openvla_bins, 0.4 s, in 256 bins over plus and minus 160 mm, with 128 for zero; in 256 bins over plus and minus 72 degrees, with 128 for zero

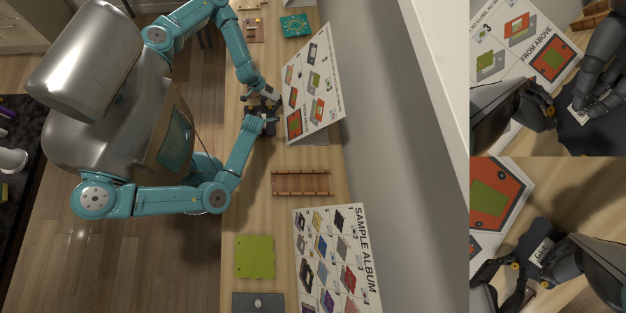R 109 -181 937, 17 -74 65, 0 66 75, 5, tips 15 37 124, 21 57 125, 4 57 125. L 160 -230 969, 7 32 95, -98 -15 12, 26, tips 15 -26 125, 24 -67 125, 6 -67 125. Base. Camera 1718, -6 -32 -95

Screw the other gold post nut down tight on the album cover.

128 128 128 128 128 128 38 128 128 128 128 128 128 128 128 128 129 128 127 128 128 128 36 128 123 128 128 132 128 128 132 128 128 128 128
